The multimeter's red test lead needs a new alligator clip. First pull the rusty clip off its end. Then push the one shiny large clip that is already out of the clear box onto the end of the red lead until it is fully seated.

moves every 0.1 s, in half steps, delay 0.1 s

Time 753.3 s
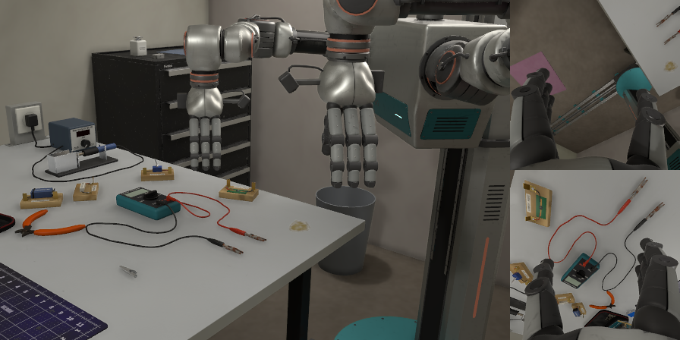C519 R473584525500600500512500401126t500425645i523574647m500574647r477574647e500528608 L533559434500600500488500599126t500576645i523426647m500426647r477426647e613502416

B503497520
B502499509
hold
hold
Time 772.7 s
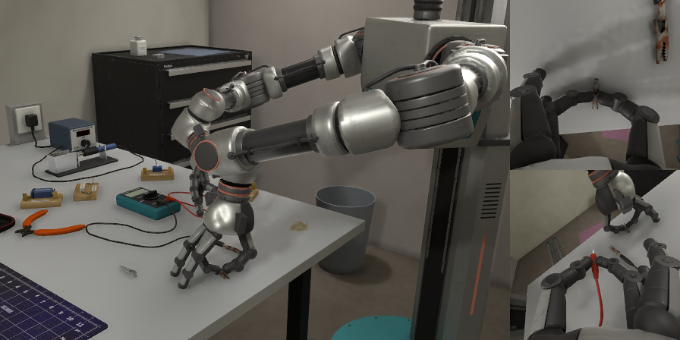C519 R488599511545535418412532465003t500487644i523578645m500508645r477578645e496569636 L485623463485598492589517542003t500512629i523422645m500491631r477422645e558536423

Lt500503500m500497499
Lt500506500i500497499m500494499r500497499
Lt500510500i500487493m500492500r500487493
Lt500510500i500483490r500484490
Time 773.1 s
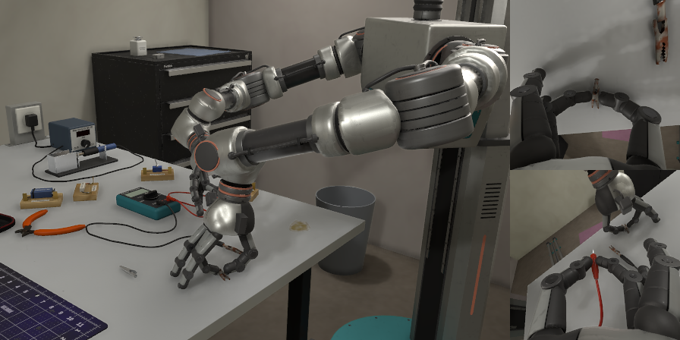C519 R488599511545535418412532465003t500487644i523578645m500508645r477578645e496569636 L485623463484598492589518542010t500515629i523421645m500487631r477421645e558536423

Lt500509501i500483489m500496500r500484489
Lt500506501r500488491
L500494500i500493494r500491493
L500480500e503484500
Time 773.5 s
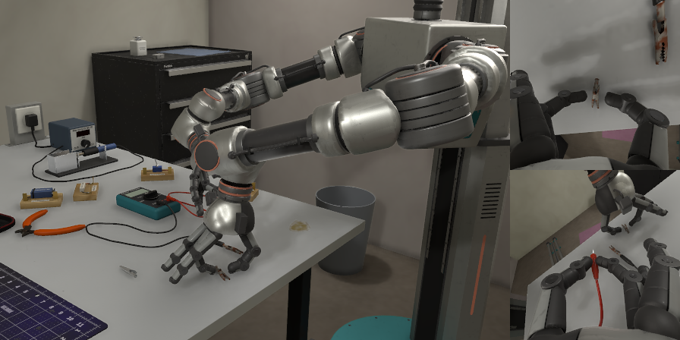C519 R488599511545535418412532465003t500487644i523578645m500508645r477578645e496569636 L485623463484598492589518542024t500523628i523402633m500481631r477403634e558536423

L500472500502486499500t500498501i500496496
L498470501502462499500t500496500
L496470501502440499500r500499499
L489468499502424496500t500497500
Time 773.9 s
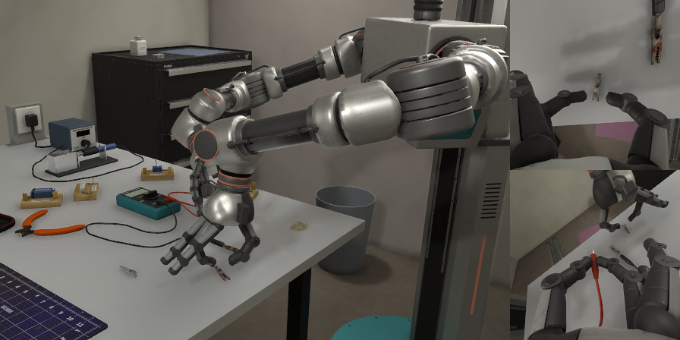C519 R488599511545535418412532465003t500487644i523578645m500508645r477578645e496569636 L486618463486599491583517553025t500524629i523401633m500481631r477398630e558533424

L479470499502414496500
L468478497503412498500
L462486497504414499500e459496529
L461490495504414499500e464494528
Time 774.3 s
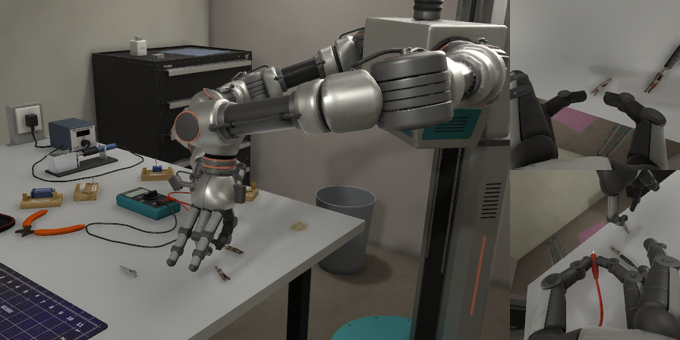C519 R488599511545535418412532465003t500487644i523578645m500508645r477578645e496569636 L481612463495599487537514592022t500521629i523402633m500481631r477397629e552532428

L459492493503412500500
L458494495503412500500
L459496496503414500500
L459496496502414503500
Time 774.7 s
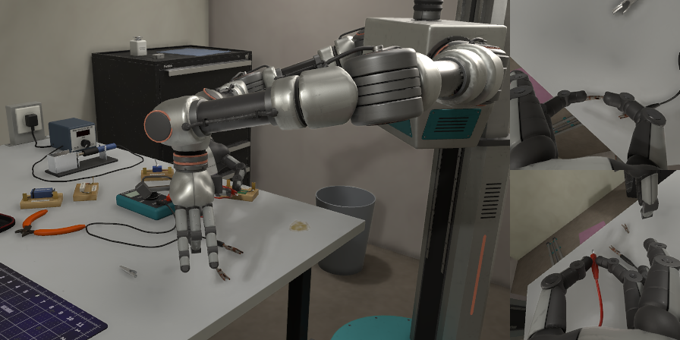C519 R488599511545535418412532465003t500487644i523578645m500508645r477578645e496569636 L473610462504599490472511595022t500521629i523402633m500481631r477397629e544532434

L459496496502414503500
L459498496502414503500
L459500496501414504500
L459500496501414504500
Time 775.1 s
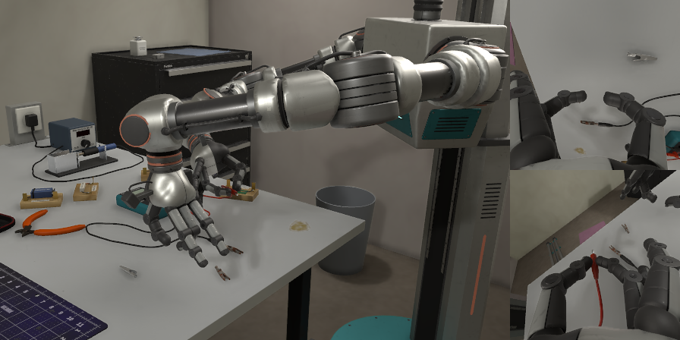C519 R488599511545535418412532465003t500487644i523578645m500508645r477578645e496569636 L464609461507600496419508558022t500521629i523402633m500481631r477397629e537535440

L460502501501412504500
L460504503498412504500
L461508505498414504500
L463512508498414504500
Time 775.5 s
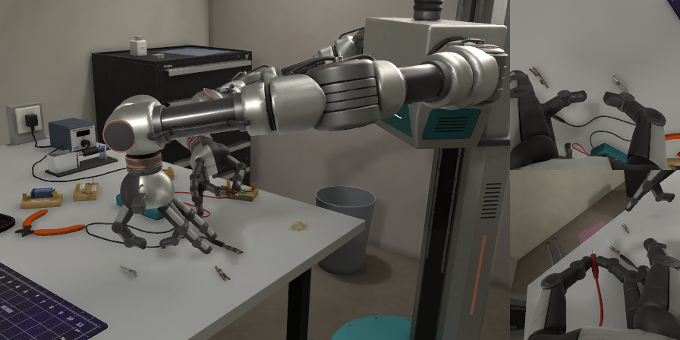C519 R488599511545535418412532465003t500487644i523578645m500508645r477578645e496569636 L455610461506600501400506495022t500521629i523402633m500481631r477397629e532537446

L466514511498414504500
L465516514498416504500
L470516513497440502500
L479512512498474501500
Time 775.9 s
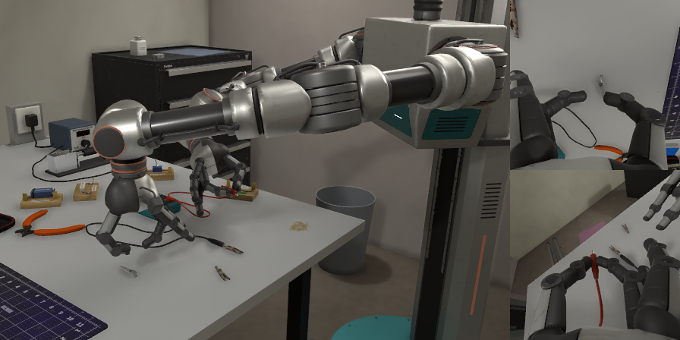C519 R488599511545535418412532465003t500487644i523578645m500508645r477578645e496569636 L447613463502600502424503436022t500521629i523402633m500481631r477397629e527540454

L488506507
hold
hold
hold
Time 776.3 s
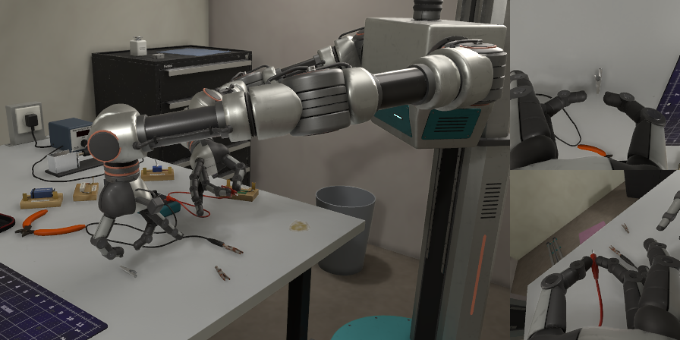C519 R488599511545535418412532465003t500487644i523578645m500508645r477578645e496569636 L444614465502600502432502427022t500521629i523402633m500481631r477397629e524542458

L499504498
L493520501500498500500m500501500
L490536503t500496498i500497497m500507497r500502502
L490538503498498501500t500499500i500496496m500502500r500500501
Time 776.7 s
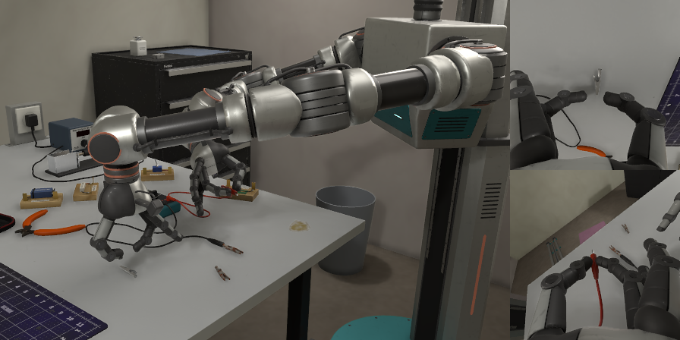C519 R488599511545535418412532465003t500487644i523578645m500508645r477578645e496569636 L443616465501600502432502427022t500521629i523402633m500481631r477397629e524543459

L496534501t500497499m500504499
L498526501t500492496i500498498m500512494r500503503
L500516500t500499500i500495496m500501500r500500499
L500508500t500496499i500497498m500506498r500501501
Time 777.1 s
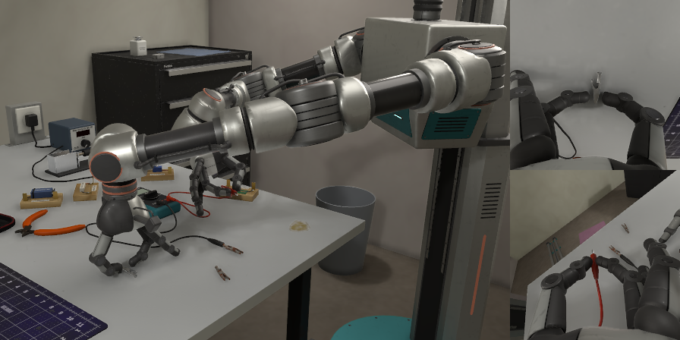C519 R488599511545535418412532465003t500487644i523578645m500508645r477578645e496569636 L442623465501600501433502426012t500518628i523402633m500487628r477399630e522548463

Lt500502502i500495496m500493504r500498498
Li500496496r500498498
Lt500503502i500496496r500499499
Lt500498501i500498498m500502501
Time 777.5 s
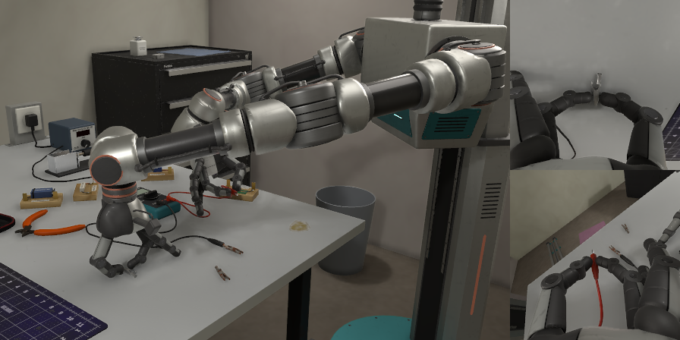C519 R488599511545535418412532465003t500487644i523578645m500508645r477578645e496569636 L442624465501600501433502426011t500516628i523399630m500487630r477399631e522549464

R500500500 Lt500495501i500498498m500504501
hold
Lt500496501m500505501
L500502500t500497500m500505500
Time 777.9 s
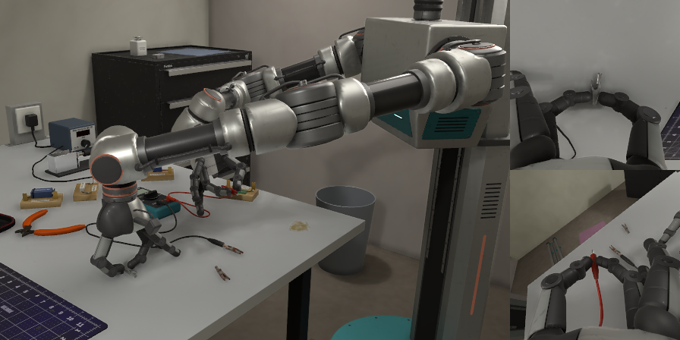C519 R488599511545535418412532465003t500487644i523578645m500508645r477578645e496569636 L442624465501600501433501426007t500513628i523400631m500488630r477399631e522549463

Lt500499499m500505498
L500502497t500492494i500501500m500515490r500501501
Lt500486489i500503503m500524481r500504503
Lt500483487i500506504m500526478r500507506
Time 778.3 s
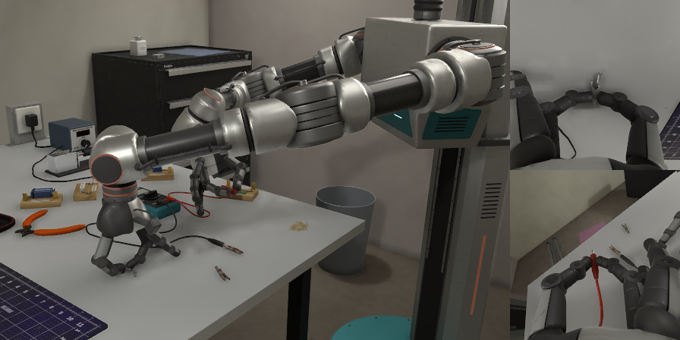C519 R488599511545535418412532465003t500487644i523578645m500508645r477578645e496569637 L442624465501600501433501426003t500512628i523401632m500491630r477399631e522549463

L500500500t500482487i500507505m500528477r500507505
Lr500506505
Li500506505r500506505
Li500507505r500506505
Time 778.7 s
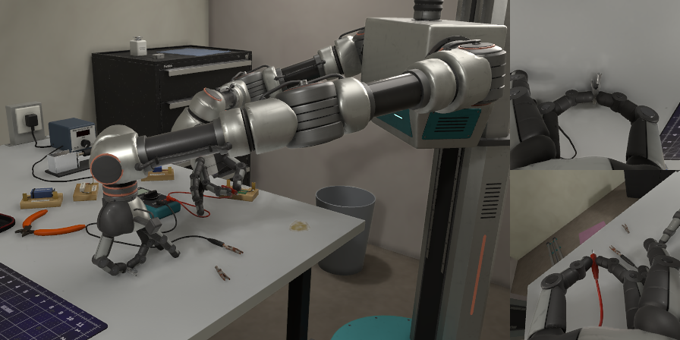C519 R488599511545535418412532465003t500487644i523578645m500508645r477578645e496569637 L442624466501600502433502426002t500511629i523403634m500491631r477403634e522548463

Lr500507505
L499492498
L498480497500502500500
L498468497502522496500i500507504r500503502
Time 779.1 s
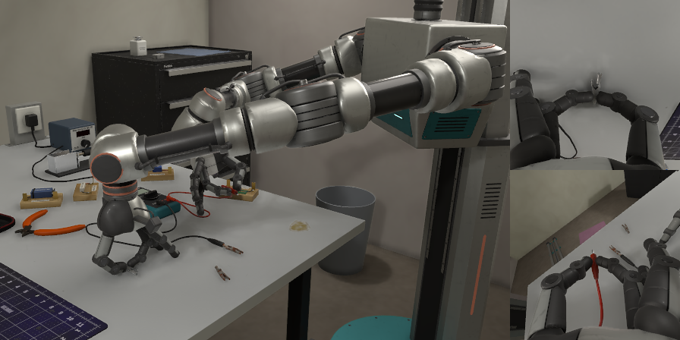C519 R488599511545535418412532465003t500487644i523578645m500508645r477578645e496569637 L442623466501600502432502426002t500511629i523407637m500491631r477408638e523548463

L500458500505548494500i500507504
L516454501510568490500i500507504
L534458499511582484500i500507504
L549466495509586483500
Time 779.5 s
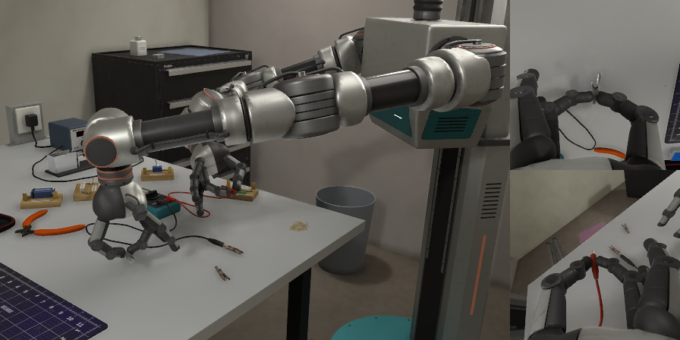C519 R488599511545535418412532465003t500487644i523578645m500508645r477578645e496569636 L443615465507600505413509451002t500511629i523415642m500491631r477414642e521545465

L556472497505586481500
L560476499502588480500
L560478499500588480500
L563482499495586481500
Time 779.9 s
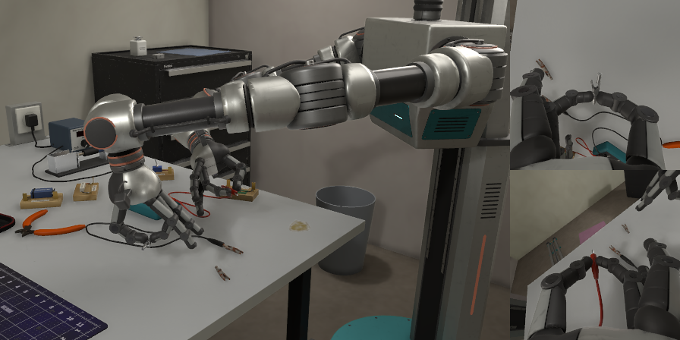C519 R488599511545535418412532465003t500487644i523578645m500508645r477578645e496569636 L455608464522597499404522515002t500511629i523420644m500491631r477414642e524539459

L562482502492586481500
L563482509490588480500
L562484515487588483500
L563486522485586487500e523454474
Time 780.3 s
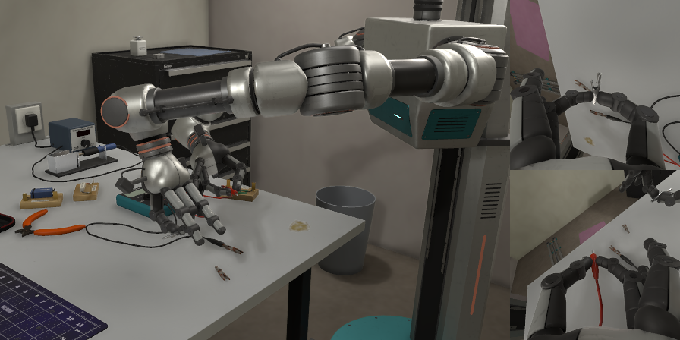C519 R488599511545535418412532465003t500487644i523578645m500508645r477578645e496569637 L469604465528593476437537569002t500511629i523420644m500491631r477414642e529532451

L564488527484586489500e521454478
L561490533483586491500e521460481
L558492539481586495500e517462487
L556492540482586499500e517464489
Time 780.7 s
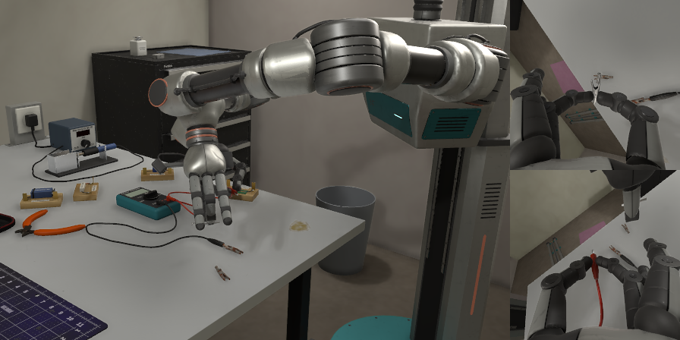C519 R488599511545535418412532465003t500487644i523578645m500508645r477578645e496569636 L482601470510587451494550587002t500511629i523420644m500491631r477414642e534522446

L554494544483586501500e515464493
L552496548482586503500
L548496549485584507500
L533498553487582510500
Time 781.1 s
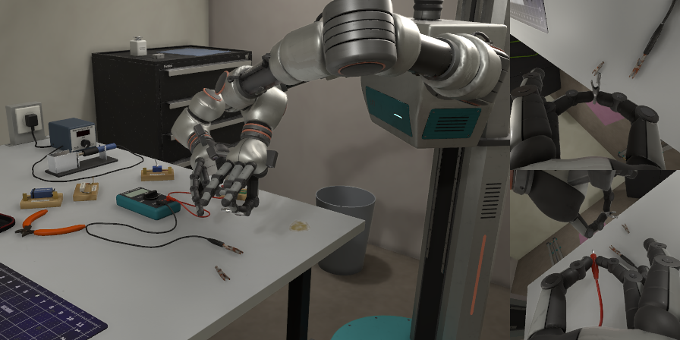C519 R488599511545535418412532465003t500487644i523578645m500508645r477578645e496569636 L493599479472578444546562564002t500511629i523420644m500491631r477414642e537514444

L516502553490576510500
L501502547495546506500
L491502535498516501500
L490502523
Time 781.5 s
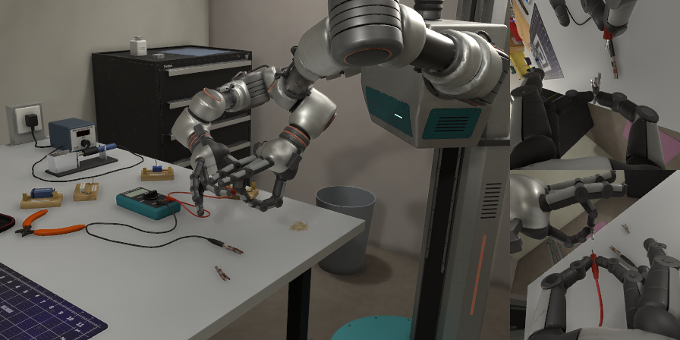C519 R488599511545535418412532465003t500487644i523578645m500508645r477578645e496569636 L497599490442571461566570529002t500511629i523420644m500491631r477414642e538511444

L493502513
L498502507
hold
hold
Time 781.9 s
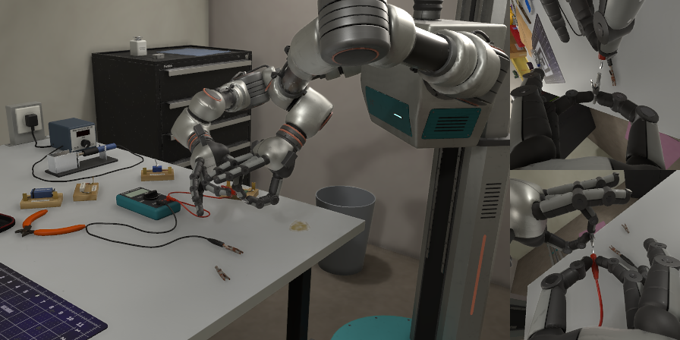C519 R488599511545535418412532465003t500487644i523578645m500508645r477578645e496569636 L495599494442571461566569528002t500511629i523420644m500491631r477414642e535511448

hold
L498498501501502502500
hold
L500500503
L498500504
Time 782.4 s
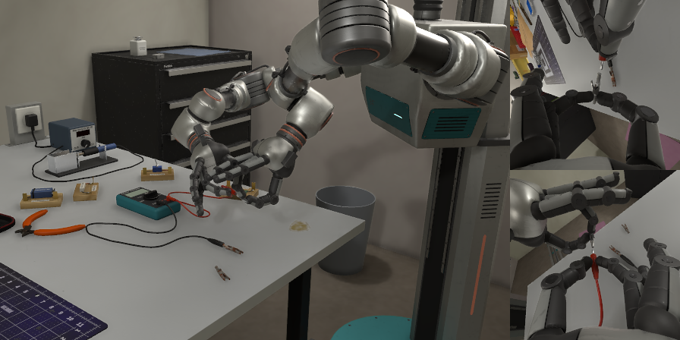C519 R488599511545535418412532465003t500487644i523578645m500508645r477578645e496569636 L495599494441571462566570528002t500511629i523420644m500491631r477414642e535511447

L496500505
L498500507
L499500506
L498500504
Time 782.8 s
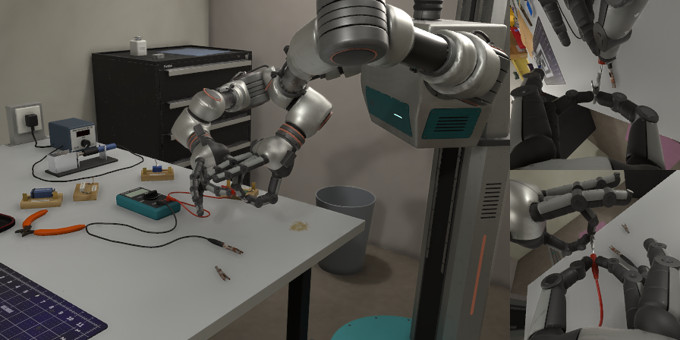C519 R488599511545535418412532465003t500487644i523578645m500508645r477578645e496569636 L495599495441571462566570528002t500511629i523420644m500491631r477413642e535512448

hold
hold
hold
L498500504
L496500508
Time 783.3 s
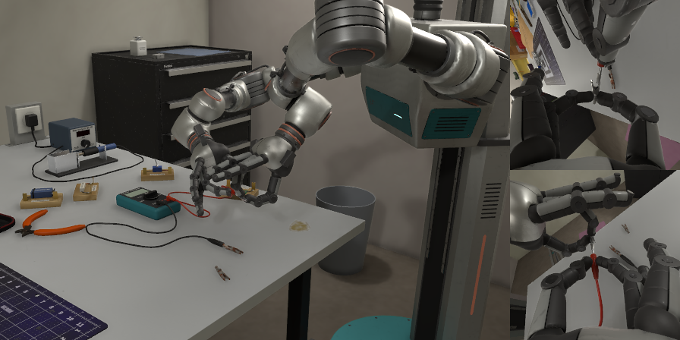C519 R488599511545535418412532465003t500487644i523578645m500508645r477578645e496569636 L494599496441571462566570528002t500511629i523420644m500491631r477413642e534512449

L496500508
L496502508
L496502508
L496500508
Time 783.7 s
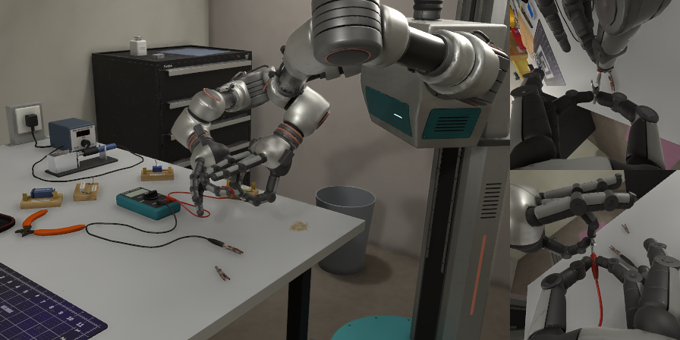C519 R488599511545535418412532465003t500487644i523578645m500508645r477578645e496569636 L493600498441571462566570528002t500511629i523420644m500491631r477413642e533512450

L496500508
Rt500516493m500478488 L496500511
Rt500518490m500474484
Rt500521489m500470481
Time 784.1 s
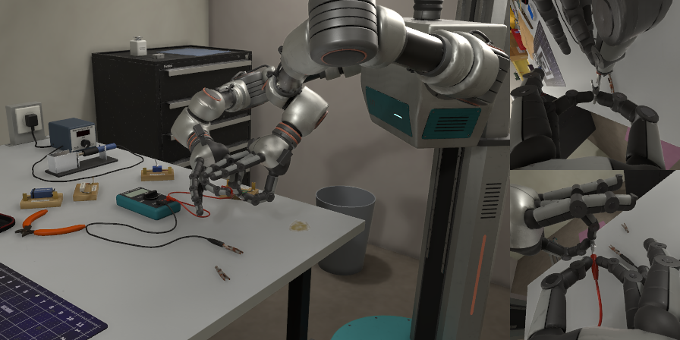C519 R487599512545535418412532465003t500488644i523578645m500508645r477578645e496569637 L493600499441571462566570528002t500511629i523420644m500491631r477413641e532512452

Rt500523486m500466477
Rt500525485m500463474
Rt500527484m500462472
Rm500461471 L500500500
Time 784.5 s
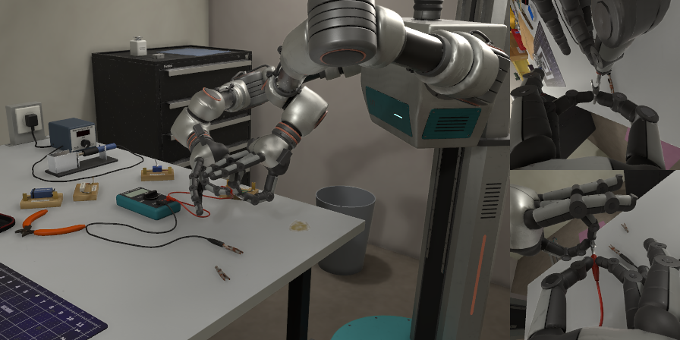C519 R487599512545535418412532465001t500489643i523578645m500508644r477578645e496569637 L493600499441571462566570528002t500511629i523420644m500491631r477413641e532512452

L502500496
L504500492
L504500492
Rt500522488i500499501m500467478r500499501 L502500496
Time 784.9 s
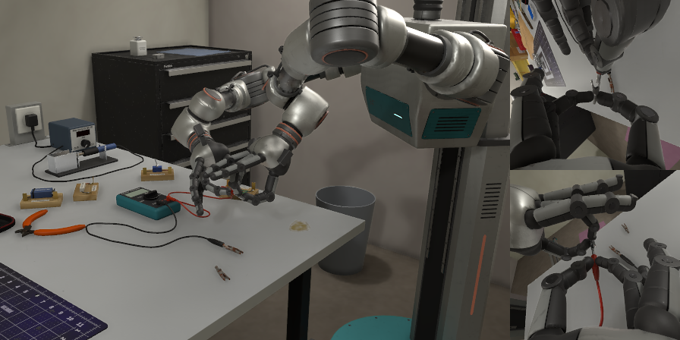C519 R488599511545535418412532465000t500489643i523578645m500508644r477578645e496569636 L493600498441571462566570528002t500511629i523420644m500491631r477413641e532512451

Rt500521489m500468479r500499500
Rt500524486m500464475
Rt500527484m500461471
Rt500521489m500469480r500501500
Rt500507497m500488495
Rt500499500m500501500r500500501
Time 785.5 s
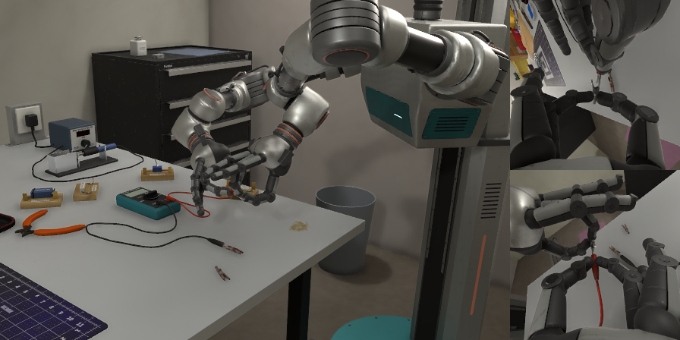C519 R488599511545535418412532465002t500489643i523577646m500508645r477577645e496569636 L493600498441571462566570528002t500511629i523420644m500491631r477413641e533512451

Rt500499500m500501500r500499500
Rt500499499m500501499r500499500
Rt500498499m500501499
Rt500497499m500502499
hold
R498500504t500498500m500502500
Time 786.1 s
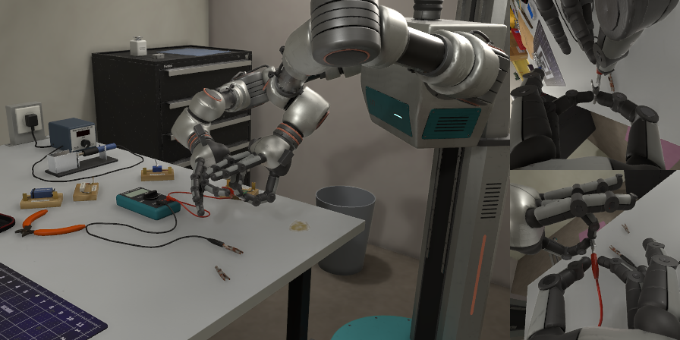C519 R488599511545535418412532465009t500485643i523577646m500512645r477576646e496569636 L493600498441571462566570528002t500511629i523420644m500491631r477413641e533512450

R489500519t500494501i500513493m500508501r500512494 L502502499503498498500
R480500536t500494502i500517490m500508502r500514493 L506504501505494494500
R472490552t500494502i500517489m500507502r500514492 L511512507507490489500
R469476562i500513491m500504501r500513491 L517522515512486486500e494512505
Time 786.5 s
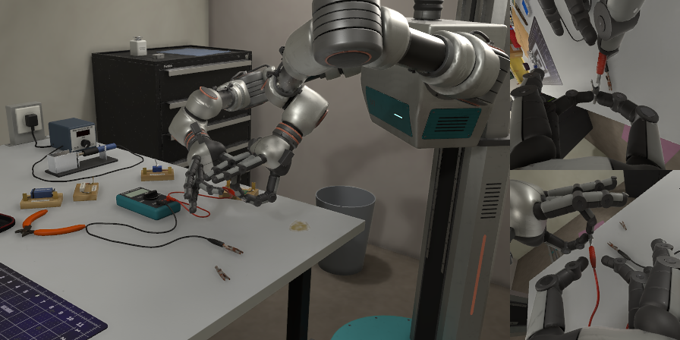C519 R485599516545535418412532465021t500480644i523589639m500518646r477587640e497569639 L494600498444574462567567532002t500511629i523420644m500491631r477413641e533512450

R467464561i500509493r500513491 L525532519518478478500
R469458554t500498500i500507495m500502500e497470538 L532540521525472470500
R477462543i500505496r500506495 L536544520530468470500
R485472529 L534546521534468471500
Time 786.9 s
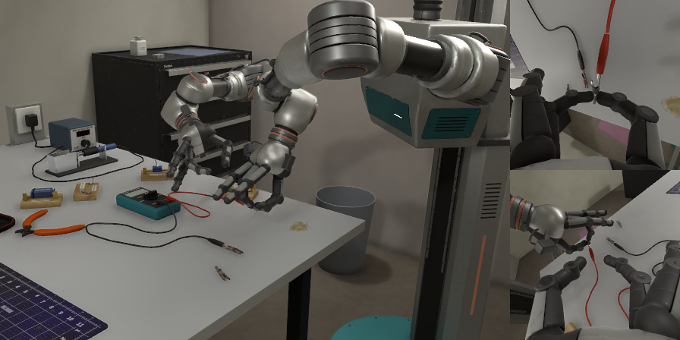C519 R478591529545535418412532465026t500477645i523601631m500521646r477601631e496565649 L501608502465588467570548553002t500511629i523420644m500491631r477413641e532517449

R491486515 L532550518536468475500
R498496504 L525550513534470479500
L515544506523480487500
L507536502511492494500t500486490i500501500m500523483r500499499
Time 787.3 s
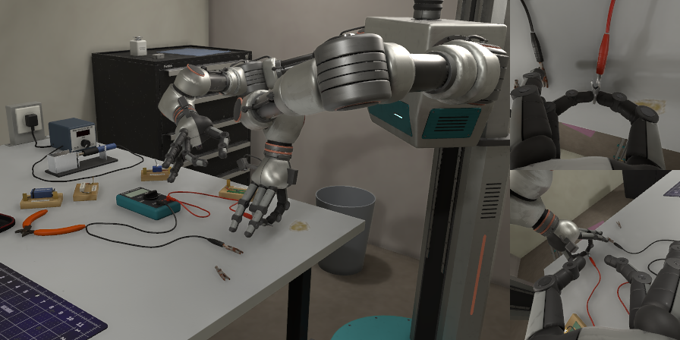C519 R477588532545535418412532465028t500476645i523602629m500522647r477602629e496563652 L507619506488598484561520577002t500511629i523420644m500491631r477413641e535528443

L501522502t500495497m500509495
L500510500t500501500i500499500m500500501r500499500
L500502500t500502500i500499500m500499500
Lt500502500m500498500
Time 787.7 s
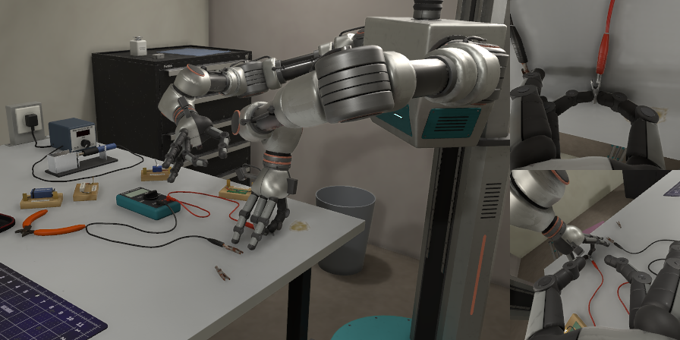C519 R477588532545535418412532465028t500476645i523602629m500522647r477602629e496563652 L508623506489598486560517578003t500512629i523420644m500491631r477415642e536532442

Lt500503500m500497499
Lt500506500i500496498m500493499r500497498
Lt500508500i500488493m500493500r500491494
L500496500i500487492r500489492
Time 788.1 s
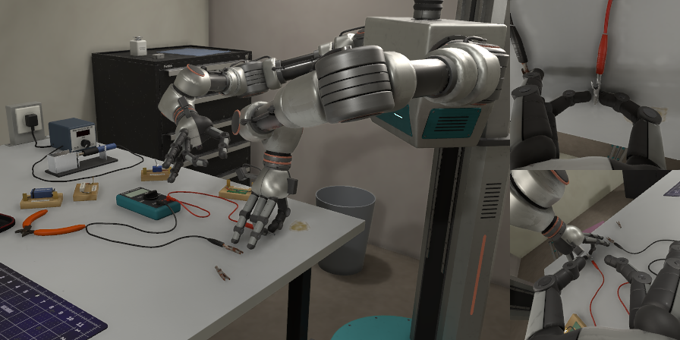C519 R477588532545535418412532465028t500476645i523602629m500522647r477602629e496563652 L508623506489598486560517578012t500516629i523418644m500486631r477412640e536532442

L500484500i500488492m500497500r500491493
L500470500t500501501i500490493r500495496
L502456499i500491492r500494494
L505444496t500499500r500493494
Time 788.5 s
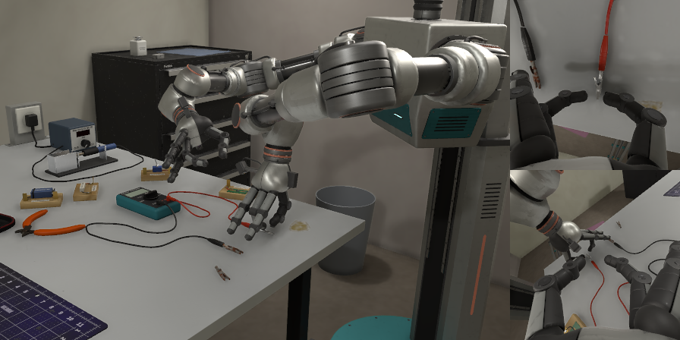C519 R477588532545535418412532465028t500476645i523602629m500522647r477602629e496563652 L508618506489598486560517578021t500521629i523402634m500482631r477403634e537531441

L511430491i500496496r500496496
L513430490i500496496r500496496e522458486
L513444490i500496496r500498498e520464487
L508462494
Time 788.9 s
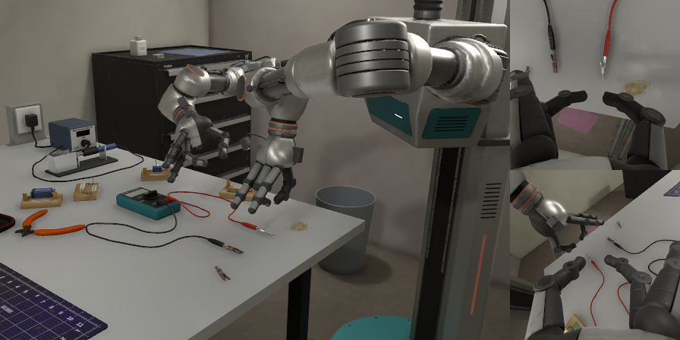C519 R477588532545535418412532465028t500476645i523602629m500522647r477602629e496563652 L510604505489598486560518578020t500520629i523402633m500482631r477399630e541523438

hold
hold
hold
L500500500i500496496
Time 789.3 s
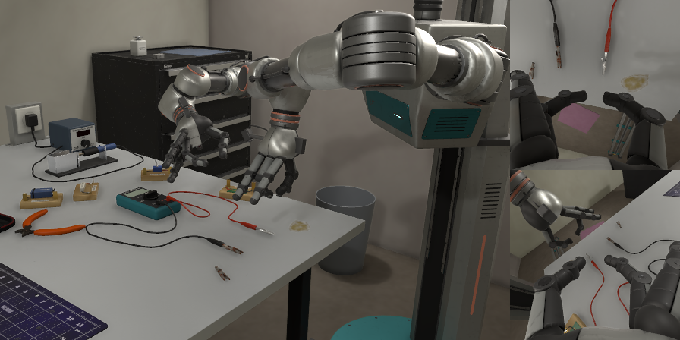C519 R477588532545535418412532465028t500476645i523602629m500522647r477602629e496563652 L511601504489598486560517578020t500520629i523402634m500482631r477397629e543520437

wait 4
Li500496496
hold
hold
hold
Li500496497
hold
hold
Li500496496
hold
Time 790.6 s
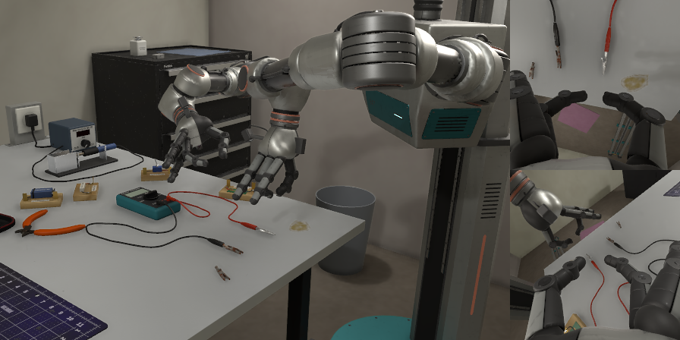C519 R477588532545535418412532465028t500476645i523602629m500522647r477602629e496563652 L511601504489598486560517578020t500520629i523401632m500482631r477397629e543520437

Li500496497
Li500498498
Li500496496
Li500498498
done
